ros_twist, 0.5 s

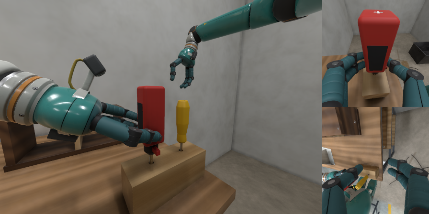R 531 -390 261, 2 42 -91, -2 -91 -42, 54, tips 0 -36 145, 12 35 147, -12 35 147. L 355 -143 142, -10 -91 -40, -99 13 -3, 37, tips 0 28 145, 12 -27 146, -12 -26 146. Base. Camera 175 -52 215, 82 -56 -14, -57 -83 0

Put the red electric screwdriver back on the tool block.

right_twist: {linear: {x: 0.000, y: 0.000, z: 0.000}, angular: {x: 0.00, y: 0.00, z: 0.00}}
right_gripper: {position: 0.054}
right_thumb: {thumb_x: 0.000, thumb_y: 0.000, thumb_z: 0.000}
right_index: {index_x: 0.000, index_y: 0.000, index_z: 0.000}
right_middle: {middle_x: 0.000, middle_y: 0.000, middle_z: 0.000}
left_twist: {linear: {x: 0.000, y: 0.000, z: 0.000}, angular: {x: 0.00, y: 0.00, z: 0.00}}
left_gripper: {position: 0.056}
left_thumb: {thumb_x: 0.000, thumb_y: 0.029, thumb_z: 0.003}
left_index: {index_x: 0.000, index_y: -0.027, index_z: 0.005}
left_middle: {middle_x: 0.000, middle_y: -0.029, middle_z: 0.003}
cmd_vel: {linear: {x: 0.000, y: 0.000}, angular: {z: 0.000}}
